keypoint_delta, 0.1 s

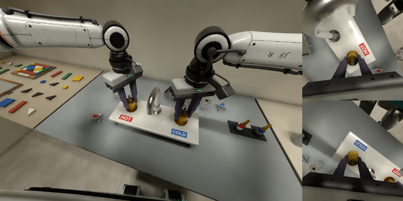R 127 334 236, 0 100 0, -99 0 -17, 40. L -92 335 304, 0 100 0, -65 0 -76, 40. Base. Camera 443, 0 73 69, 100 0 0

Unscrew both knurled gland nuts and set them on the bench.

R500500499487500499513500501 L501500500507500510489501490 B500500500
